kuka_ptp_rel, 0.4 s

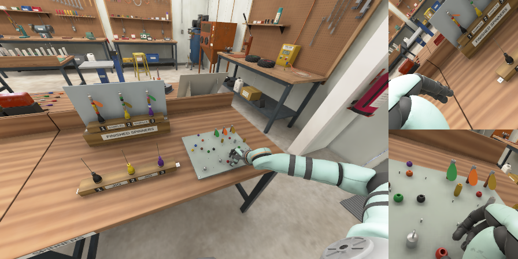R joints 17 82 -34 116 43 -47 112, 472 -368 16, 21 37 -91, 87 -50 0, 15, tips 14 20 91, 14 58 92, 6 37 62. L joints -35 84 80 132 130 -104 64, 307 401 318, 0 0 -100, -100 0 0, 81, tips 13 10 103, 18 -89 104, 3 -90 105. Torso joints 228. Base. Head -20 32. Camera 151 -31 551, 72 -29 -63, -34 -94 5

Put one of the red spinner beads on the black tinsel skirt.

R: PTP_REL {A1 0.16, A2 -3.41, A3 -0.83, A4 -1.77, A5 -2.24, A6 -0.55, A7 -0.37}
R: GRIP(14.7)
